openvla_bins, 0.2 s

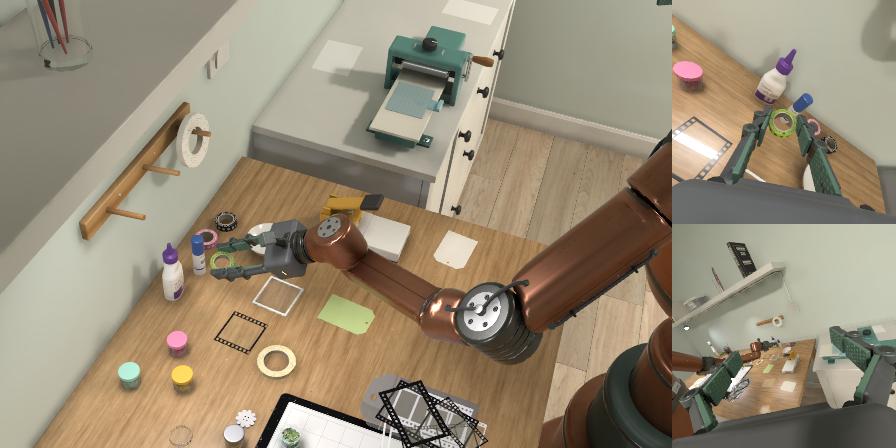R 654 -407 1570, -100 7 -5, -8 -60 79, 138. L -215 71 1580, -83 16 53, 14 -87 48, 43. Camera 1260, 6 -71 -70

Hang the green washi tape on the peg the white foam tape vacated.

128 128 128 128 128 128 255 126 123 103 157 109 107 73
